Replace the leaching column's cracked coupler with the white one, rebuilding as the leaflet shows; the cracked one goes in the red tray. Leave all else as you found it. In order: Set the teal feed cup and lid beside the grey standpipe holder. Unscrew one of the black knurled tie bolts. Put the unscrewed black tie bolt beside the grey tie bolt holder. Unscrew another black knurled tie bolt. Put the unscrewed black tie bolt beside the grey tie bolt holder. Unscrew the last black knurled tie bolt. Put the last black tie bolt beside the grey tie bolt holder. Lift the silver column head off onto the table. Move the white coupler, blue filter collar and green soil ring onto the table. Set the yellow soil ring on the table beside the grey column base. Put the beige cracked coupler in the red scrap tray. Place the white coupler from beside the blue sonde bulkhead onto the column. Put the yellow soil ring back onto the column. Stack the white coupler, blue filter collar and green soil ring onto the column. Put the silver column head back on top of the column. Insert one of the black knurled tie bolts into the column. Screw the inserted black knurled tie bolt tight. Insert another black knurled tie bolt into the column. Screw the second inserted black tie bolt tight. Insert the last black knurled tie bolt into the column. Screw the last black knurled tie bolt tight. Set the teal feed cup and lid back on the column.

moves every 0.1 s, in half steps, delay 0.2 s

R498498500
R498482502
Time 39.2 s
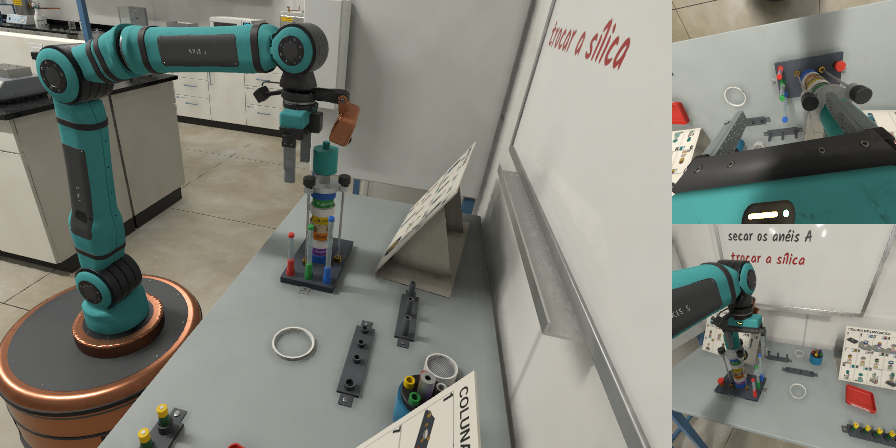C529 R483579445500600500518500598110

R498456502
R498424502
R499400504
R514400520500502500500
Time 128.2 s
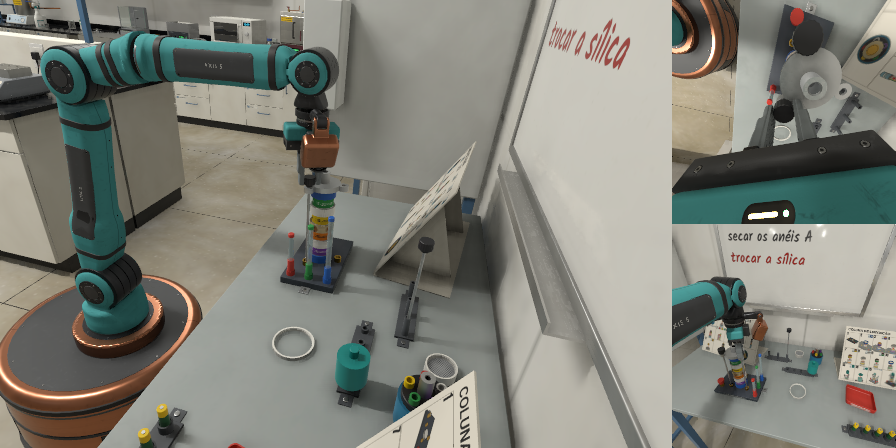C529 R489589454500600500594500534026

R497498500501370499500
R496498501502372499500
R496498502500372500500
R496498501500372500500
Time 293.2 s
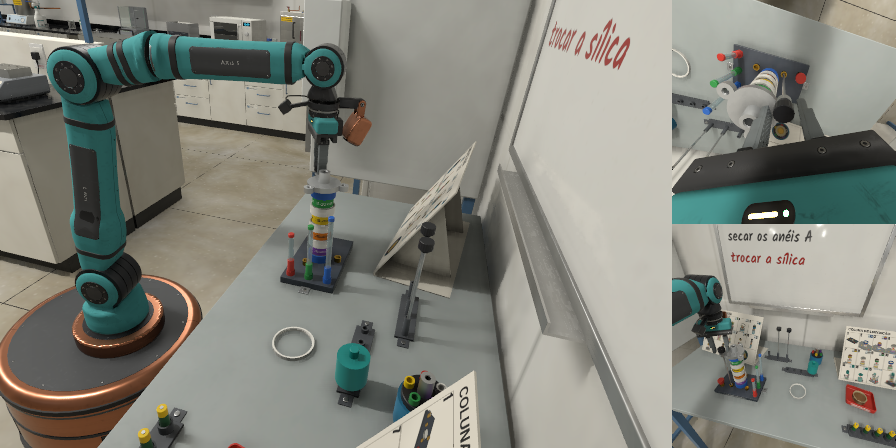C529 R494589474500600500468500595036

R499498499500372500500
R497496500500370500500
R497496499500370500500
R498498500500370500500
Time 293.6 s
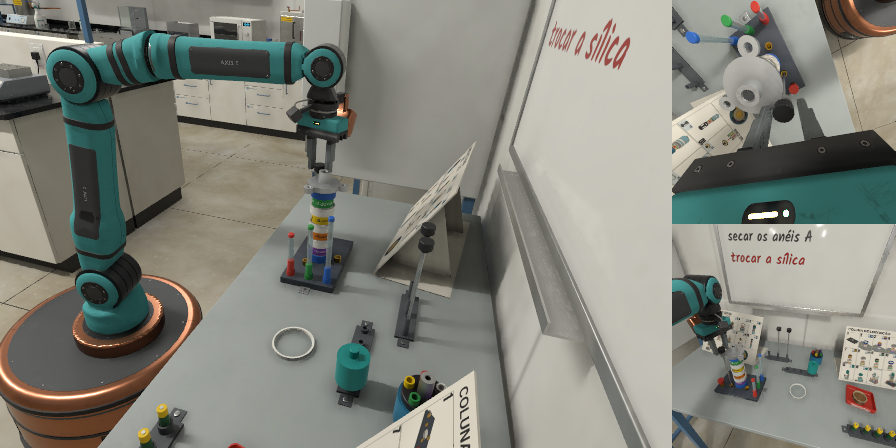C529 R494589474500600500410500543036

R498498500500370500500
R498498500500370502500
R498498499499370502500
R500498500500378500500
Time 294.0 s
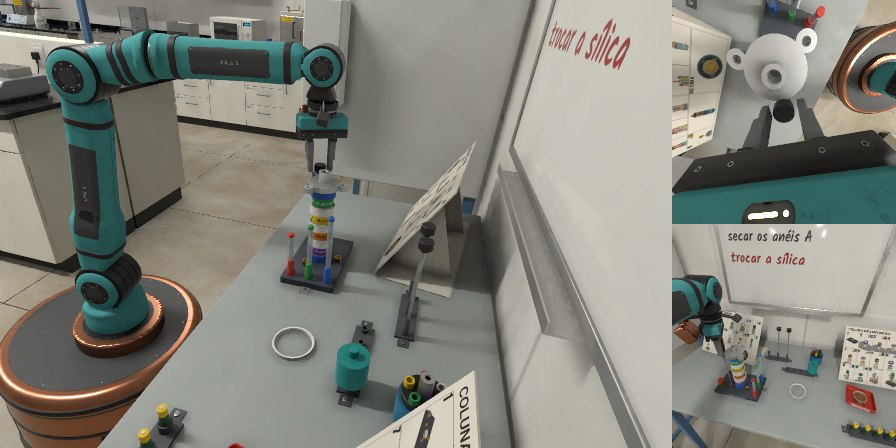C529 R494589474501600500407501464036

R499498501500416500500
hold
hold
hold
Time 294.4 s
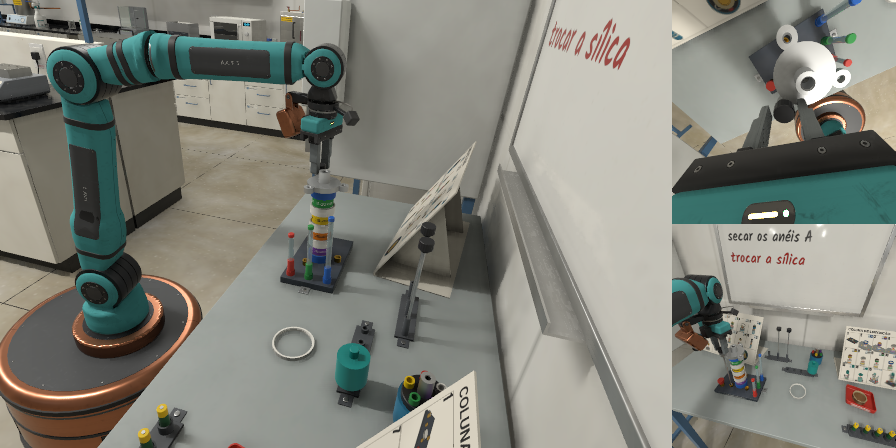C529 R494589474500600500455500411036

R497498499500500500500
hold
hold
R498496501500502500482
R498496501500510500500
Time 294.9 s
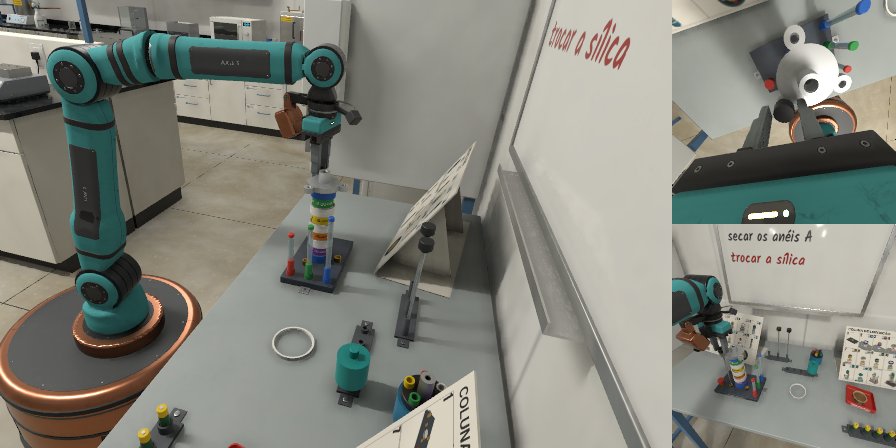C529 R494589474500600500459500409036

R498498501500546500500
R498498501500588500500
R498498501500618500500
R498498501500628500500
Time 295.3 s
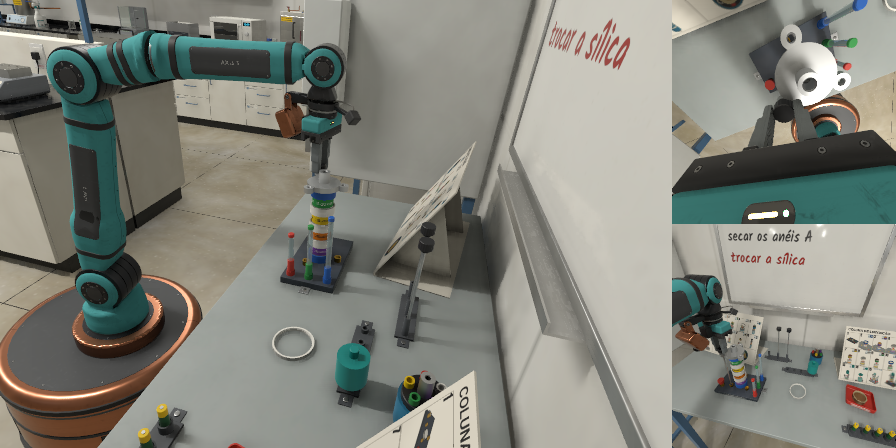C529 R494589474500600500452500412027

R497498500500630500500
R497498501500630500500
R498498499500630500500
R498498500500630500500
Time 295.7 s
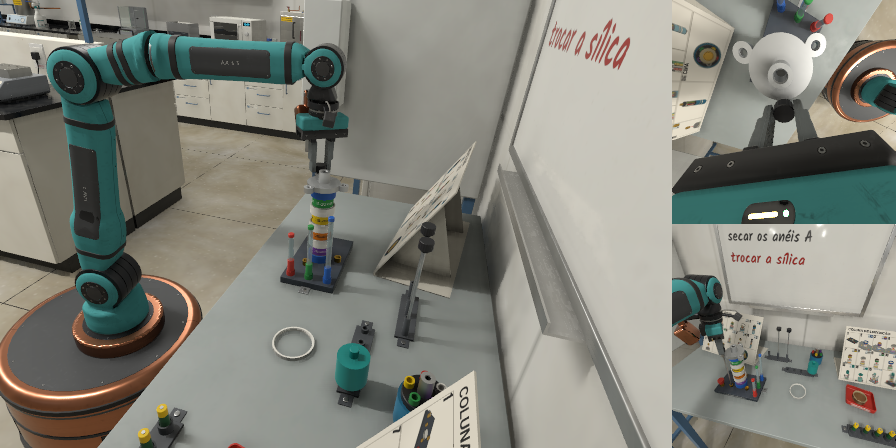C529 R494589474500600500405500470027

R498498500500628500500
R498498501500628500500
R498498501500630500500
R497498500500630500500
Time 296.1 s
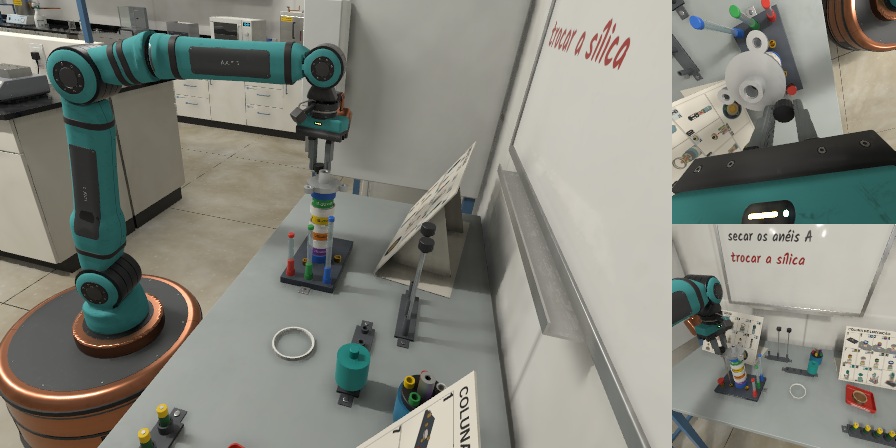C529 R494589474500600500412500548027

R497498500500630500500
R497498501500628500500
R498498501500630500500
R498498502500630500500
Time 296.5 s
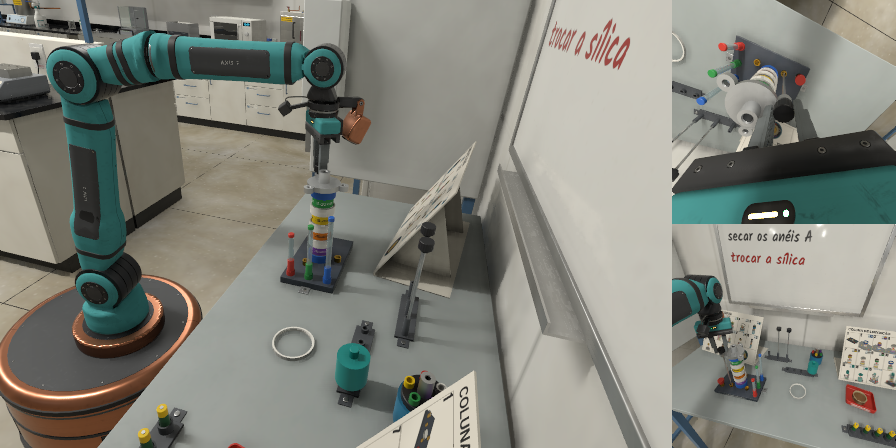C529 R494589474500600500474500597027

R498498500500630500500
R498498501500628500500
R498498501500628500500
R497498500500630500500
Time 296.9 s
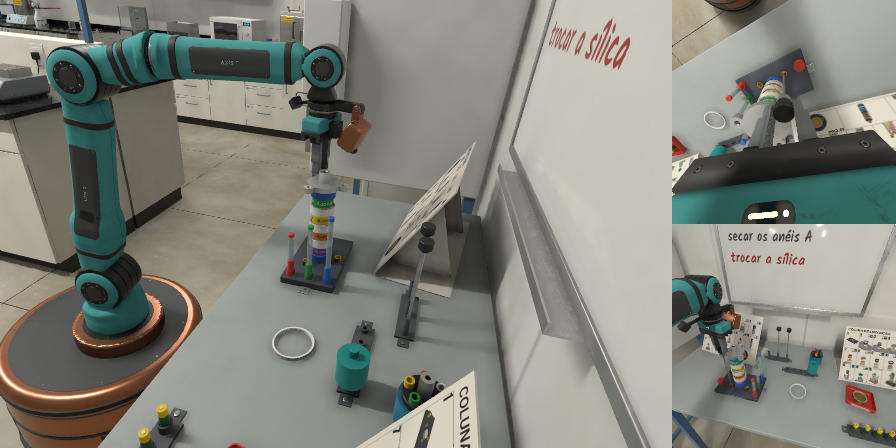C529 R494589474500600500552500585027

R497498500500630500500
R497498501500630500500
R498498502500628500500
R498498502500630500500
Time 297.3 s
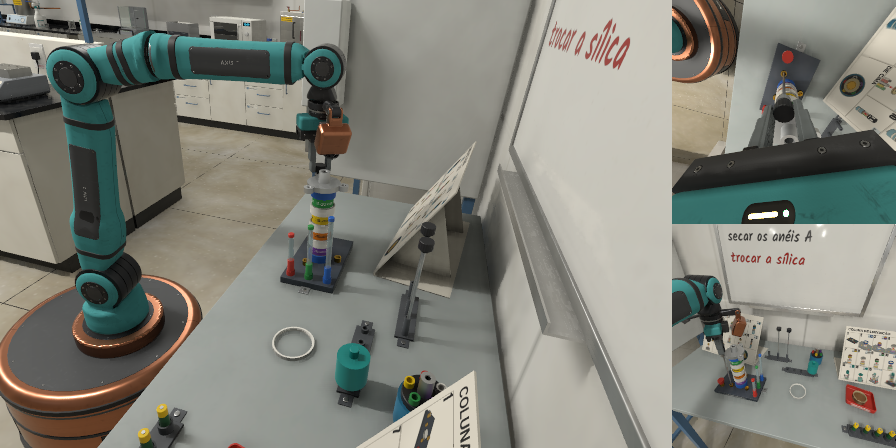C529 R494589474500600500598500521027

R498498502500630500500
R498498501500630500500
R498498501500628500500
R499498501500622500500
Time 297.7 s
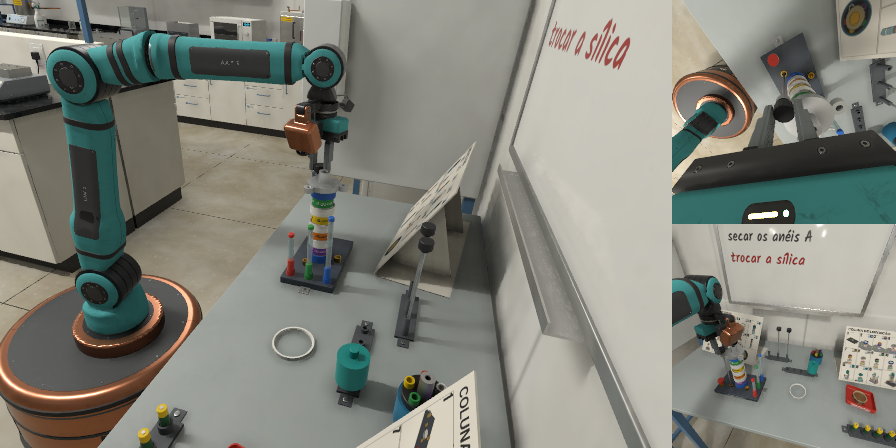C529 R494589474500600500583500444027

R499498502500584500500
R497498501500542500500
hold
hold
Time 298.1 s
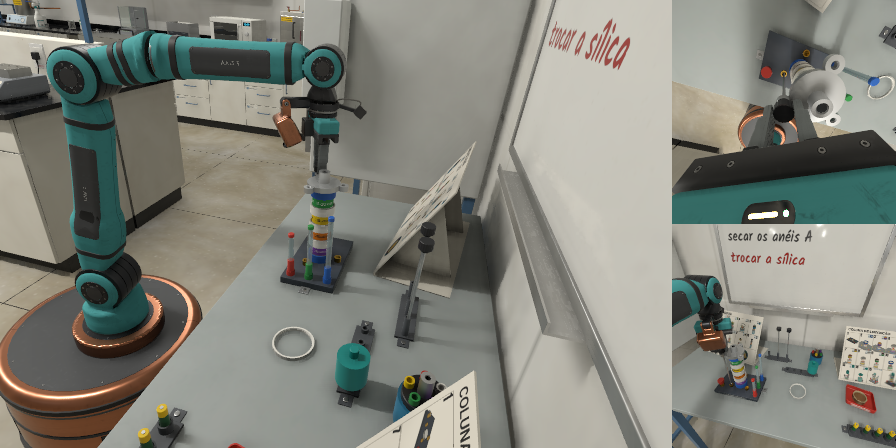C529 R494589474500600500524500403027

hold
R498498502500498500510
R498498502500490500500
R498498500500454500500
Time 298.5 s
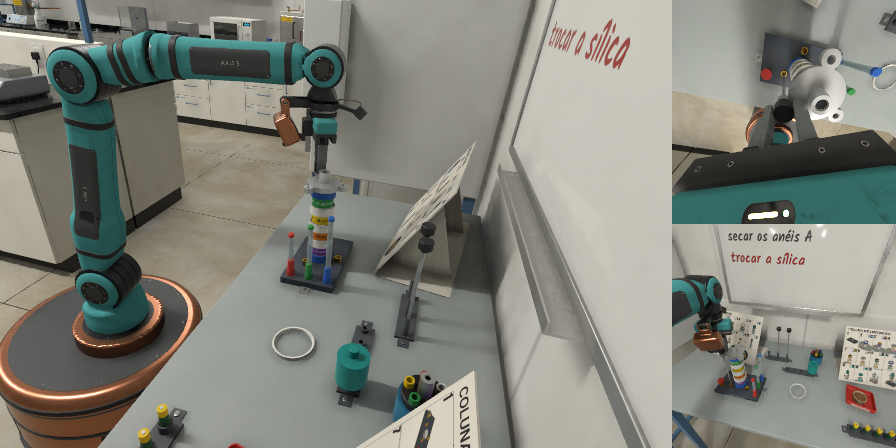C529 R494589474500600500520500402027

R498498500500412500500
R498498499500382500500
R497496501501372498500
R497496500501370498500
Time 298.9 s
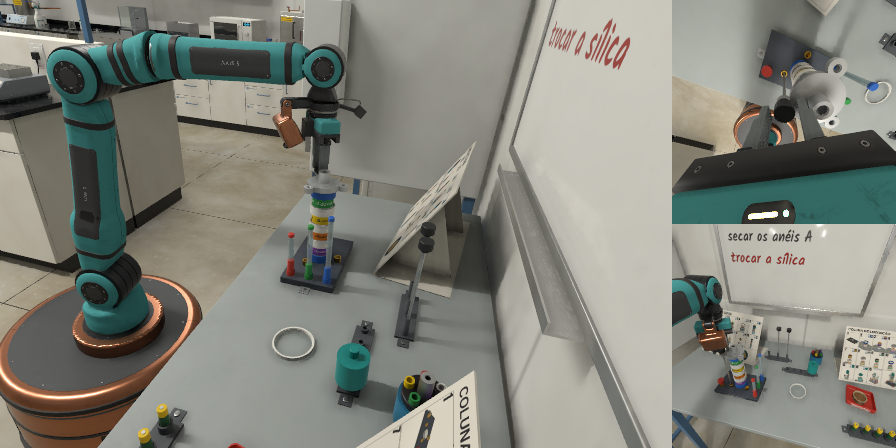C529 R494589474500600500543500410037

R497496500500370500500
R498498501500370500500
R500498500500372500500
R498498500500372498500
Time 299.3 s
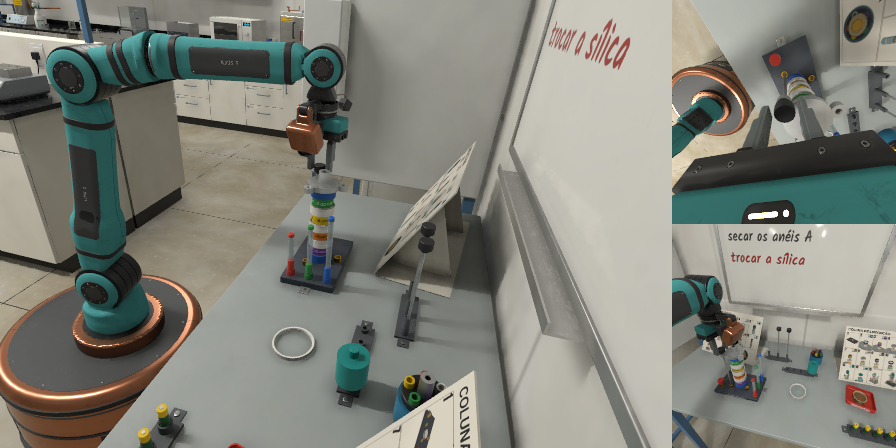C529 R494589474500600500595500468037

R498498500500372498500
R498498499501370498500
R498498499500370500500
R498498499500370500500
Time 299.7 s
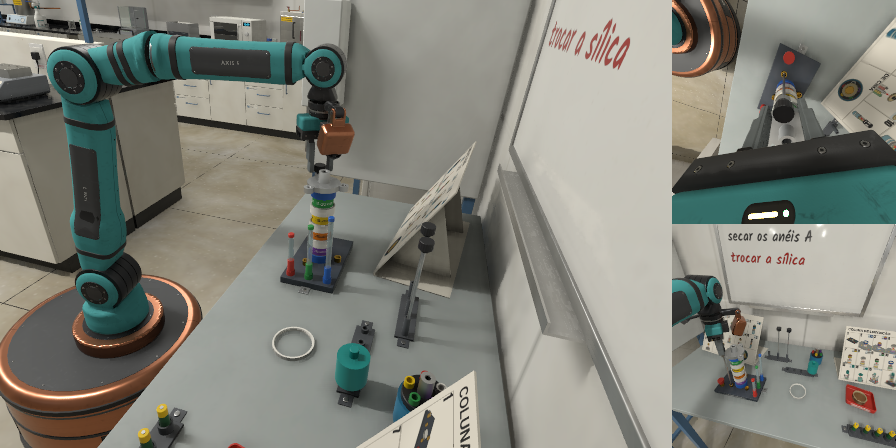C529 R494589474500600500589500546037

R497498500500372500500
R498498501500372500500
R498498501500370500500
R498498500500370500500
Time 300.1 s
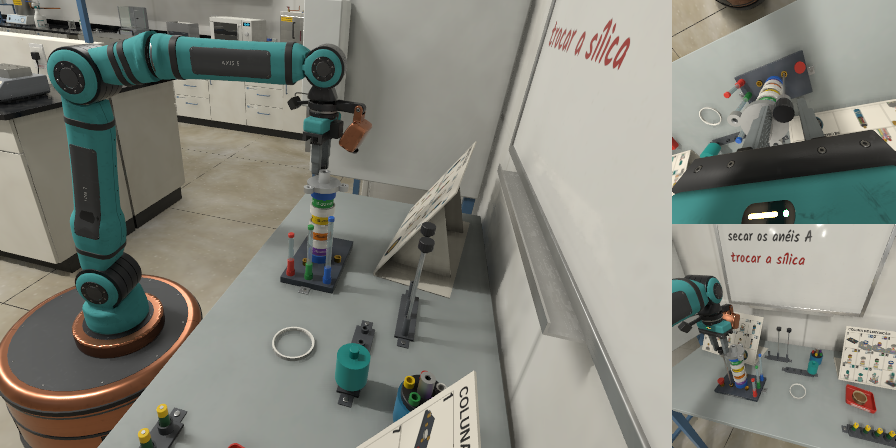C529 R494589474500600500528500596037

R496496500502370500500
R496496499503372499500
R498498499501372498500
R497498500500372500500
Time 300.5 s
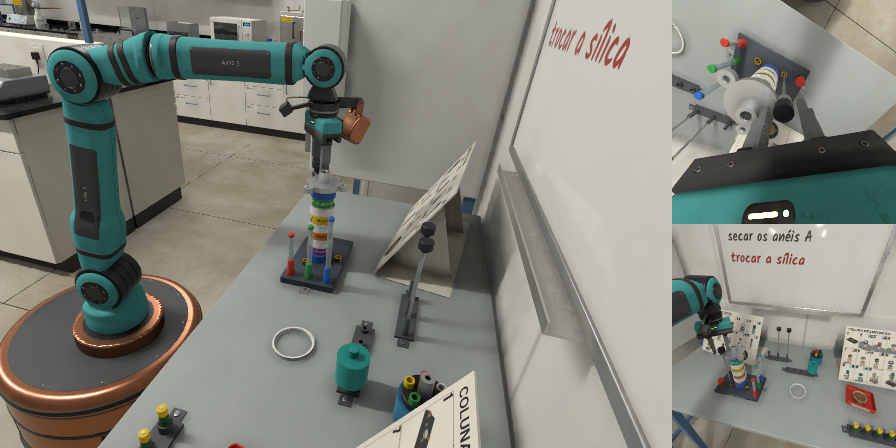C529 R494589474500600500449500586037

R498498501500370500500
R498498501500370500500
R498498500500370500500
R498498500500372500500
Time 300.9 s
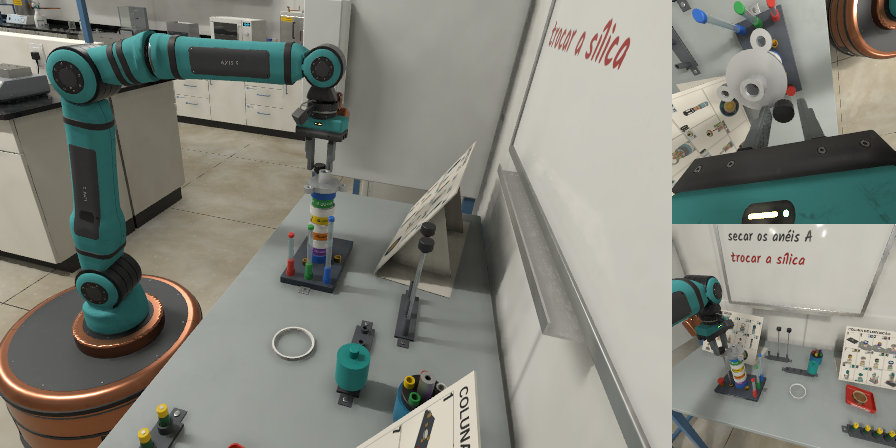C529 R494589474500600500403500523037

R498496500500372500500
R498498499500370500500
R497498501500378500500
R497498500499416501500
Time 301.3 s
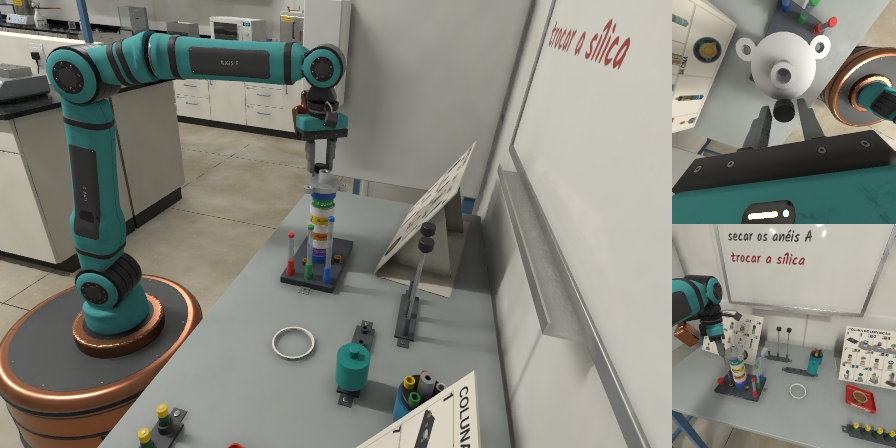C529 R494589474500600500416500446037

R497498499498458501500
hold
R498498501
hold
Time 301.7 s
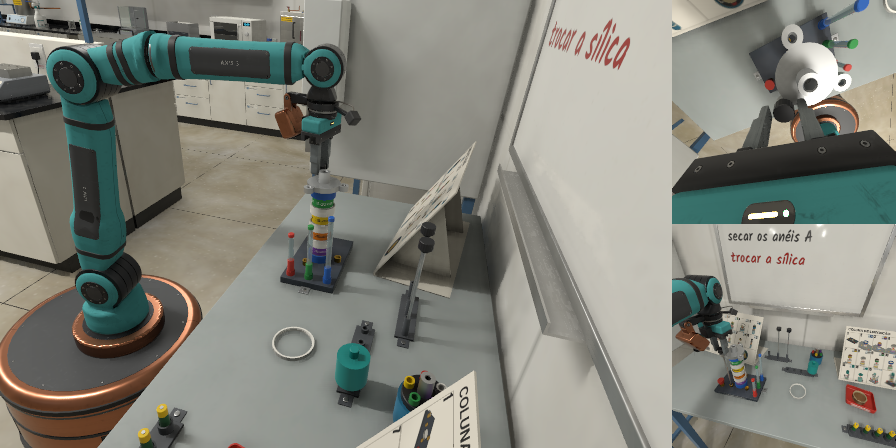C529 R494589474500600500459500409037

R498496501500502500482
hold
R497498499500510500500
R498498501500546500500
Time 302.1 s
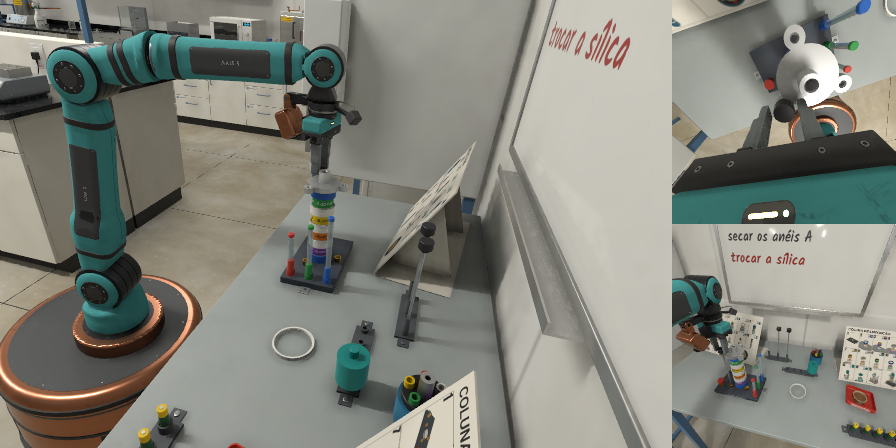C529 R494589474500600500459500409035

R498498501500590500500
R498498501500618500500
R498498501502628499490
R497498500501628498500
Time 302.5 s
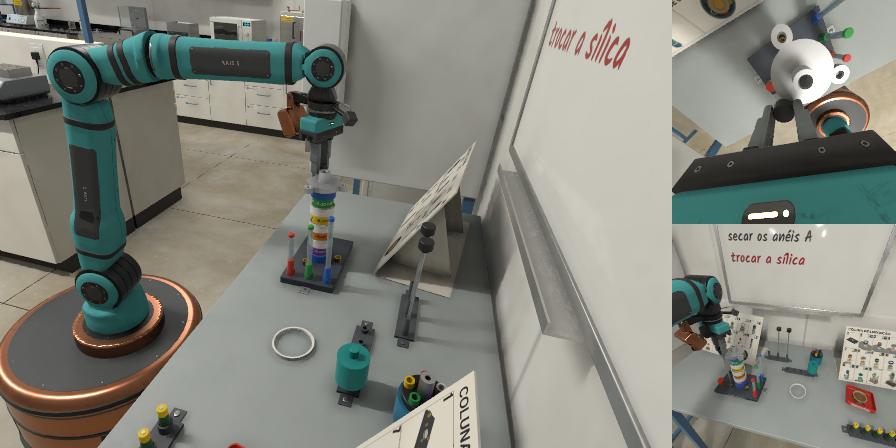C529 R494589474500600500438500421027

R498498499500630500500
R498498499500630500500
R498498500500630500500
R498498500500630500500
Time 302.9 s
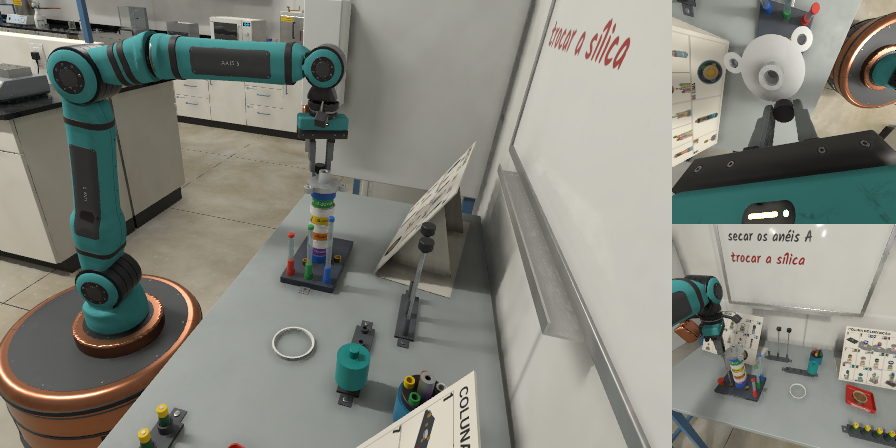C529 R494589474500600500401500490027

R498498501499630498500
R497498499499630498500
R497498500500628500500
R497498500500628500500
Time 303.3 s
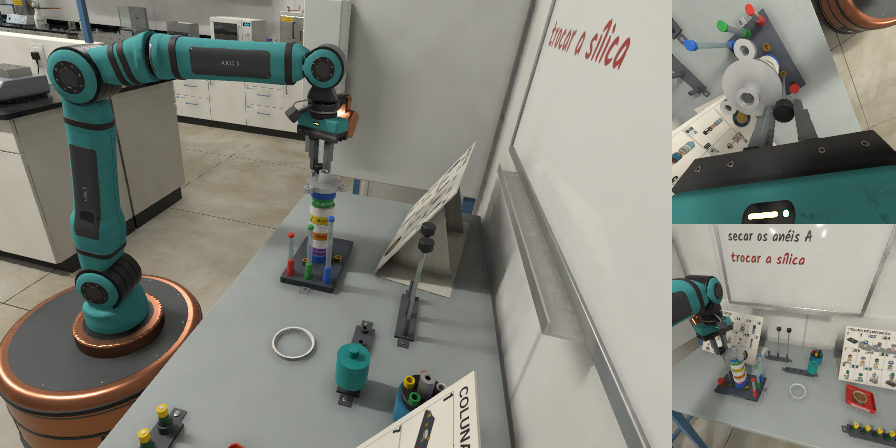C529 R494589474500600500424500565027

R497498501500630500500
R498498501500630500500
R496498500500630500500
R496498501500630500500
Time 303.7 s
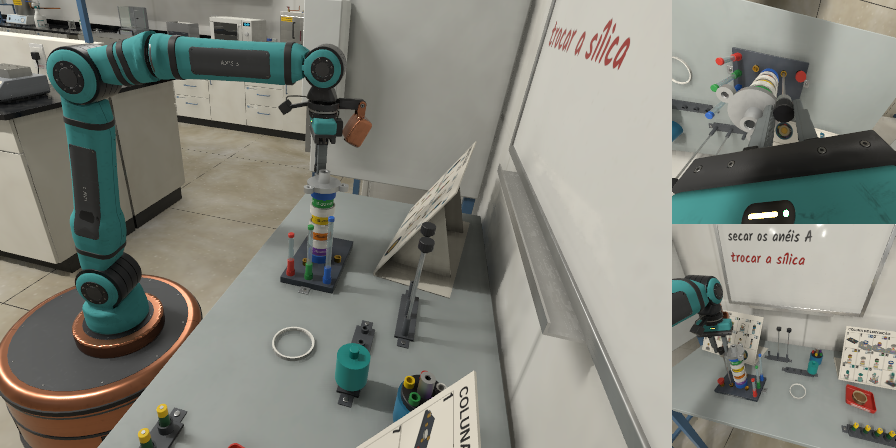C529 R494589474500600500495500600027

R496498501500630500500
R497498502500628500500
R496498501500628500500
R497498500500630500500
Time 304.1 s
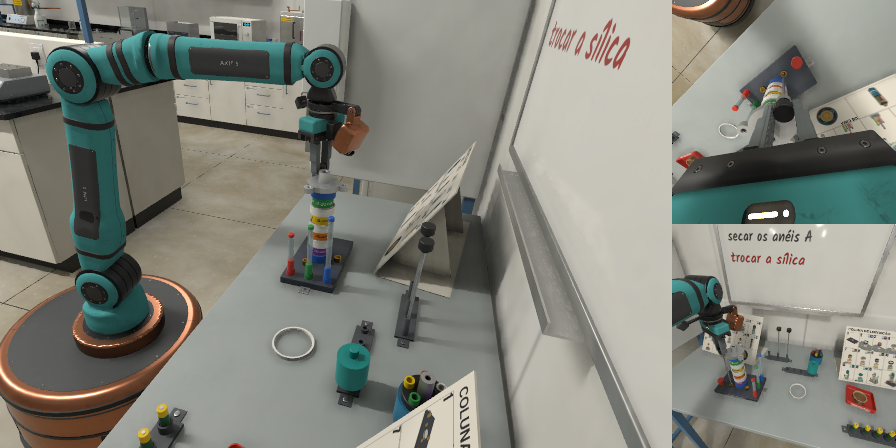C529 R494589474501600500569500573027

R497498501500630500500
R498498502500630500500
R498498502500630500500
R498498502500630500500
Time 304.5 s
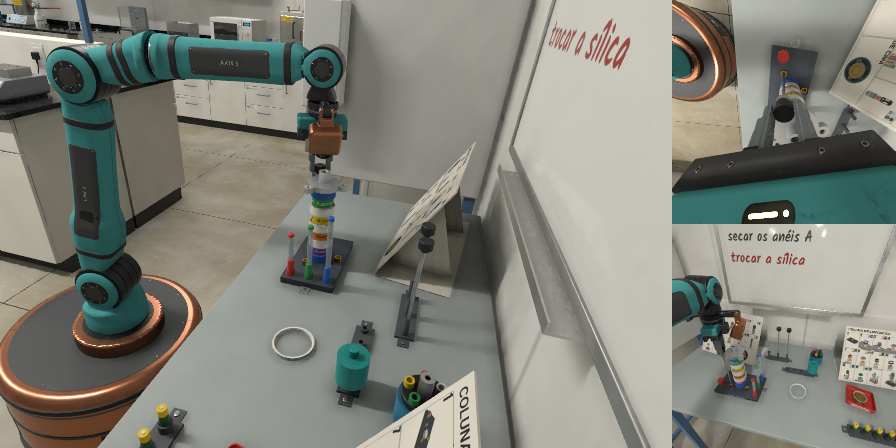C529 R494589474500600500600500501027

R498498501502628499500
R498498501502628499500
R499498501500622500500
R499498502500586500500
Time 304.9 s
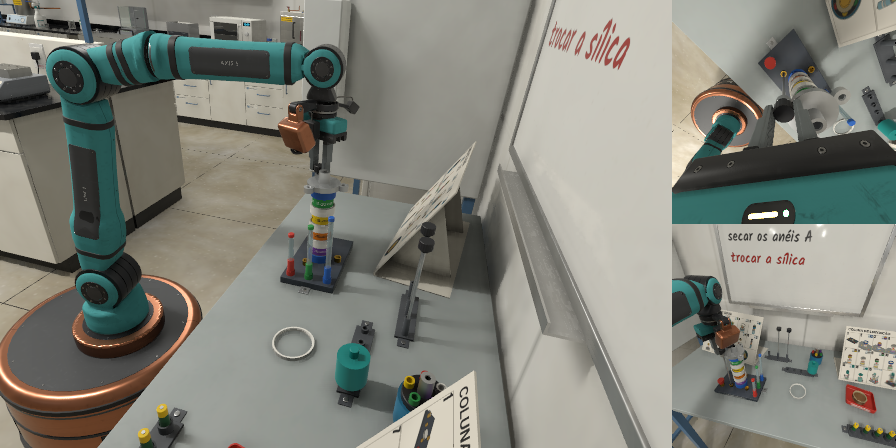C529 R494589474500600500570500428027

hold
hold
hold
hold
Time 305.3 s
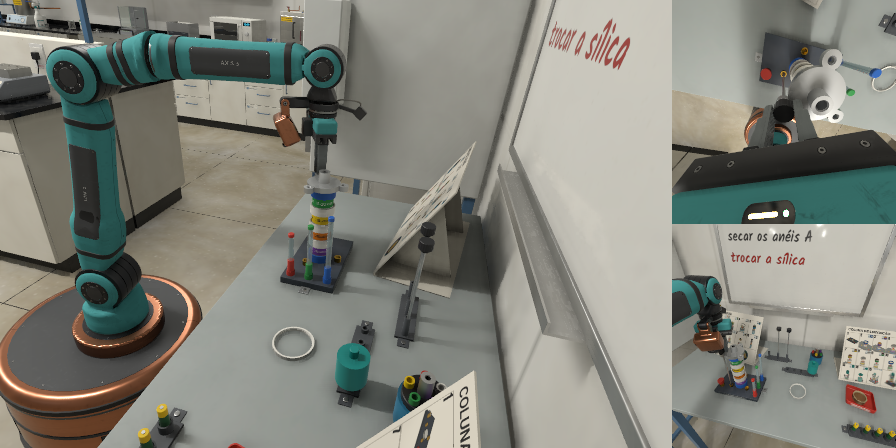C529 R494589474500600500519500402027

R498498502502498500510
R498498502502490500500
R498498500500452500500
R498496500500412498500
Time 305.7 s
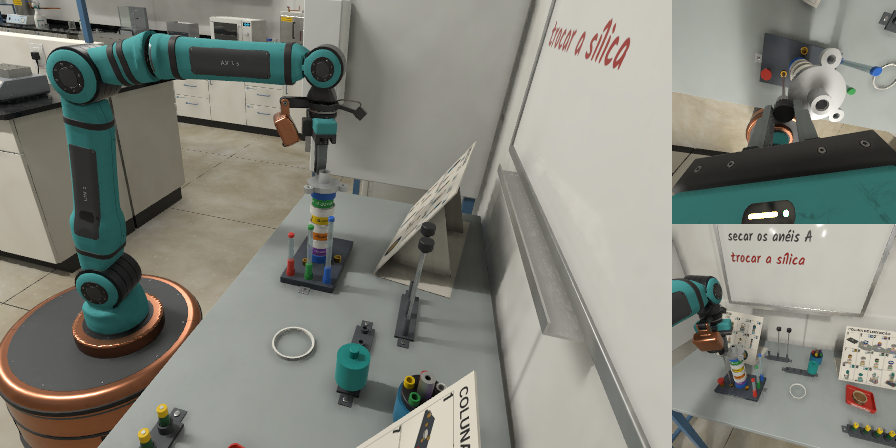C529 R494589474500600500519500402036

R498496499501382498500
R497498501500372500500
R497498500500370500500
R499498501500370500500
